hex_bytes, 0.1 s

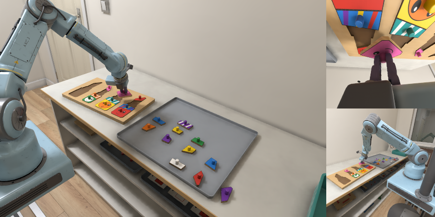R -176 546 984, 9 93 36, -99 3 17, 11. Base. Camera 637, 2 55 83, 100 -4 0

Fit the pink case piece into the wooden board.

7BA96980C7C680474FFF0800800800
